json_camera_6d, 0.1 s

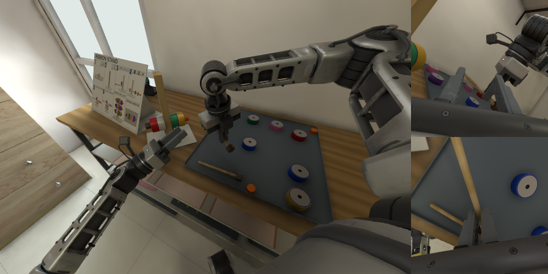R 60 3 465, 19 66 73, 87 -46 18, 7. L -82 -14 436, 72 -66 21, 47 24 -85, 46. Base. Head -23 42. Camera 415, 0 -74 -67
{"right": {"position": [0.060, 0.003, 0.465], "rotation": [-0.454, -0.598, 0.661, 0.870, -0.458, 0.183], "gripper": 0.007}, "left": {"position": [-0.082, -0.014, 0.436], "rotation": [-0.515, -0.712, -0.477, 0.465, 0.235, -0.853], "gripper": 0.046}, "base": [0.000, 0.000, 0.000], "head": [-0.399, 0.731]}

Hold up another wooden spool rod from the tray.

{"right": {"position": [0.048, -0.013, 0.464], "rotation": [-0.328, -0.700, 0.634, 0.928, -0.364, 0.077], "gripper": 0.000}, "left": {"position": [-0.082, -0.014, 0.436], "rotation": [-0.514, -0.713, -0.477, 0.465, 0.235, -0.853], "gripper": 0.046}, "base": [0.000, 0.000, 0.000], "head": [-0.400, 0.731]}
